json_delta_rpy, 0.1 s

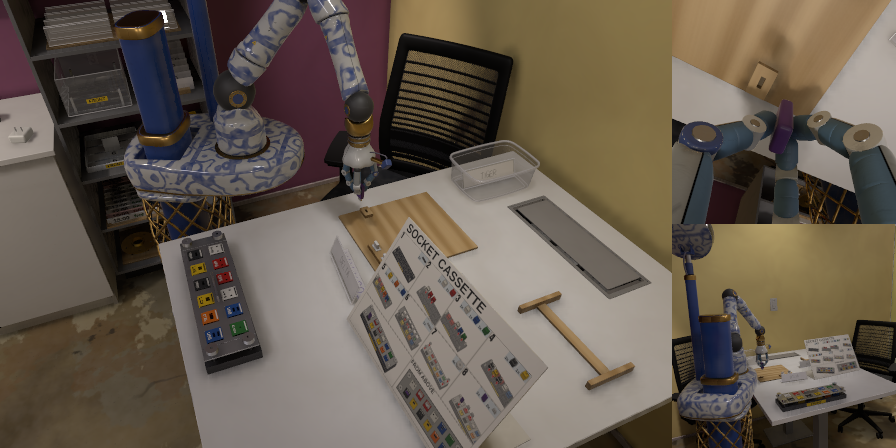R 408 -84 115, 1 0 -100, -89 -46 -1, 9, tips 0 -14 146, 9 7 143, -10 8 145. Base. Camera 489 -1253 962, -10 76 -64, 99 11 -2

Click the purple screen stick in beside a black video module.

{"arm": {"position": {"x": -17.0, "y": -18.9, "z": 4.3}, "grip": 0.00, "middle": {"middle_x": 0.0, "middle_y": -1.1, "middle_z": 0.0}}}
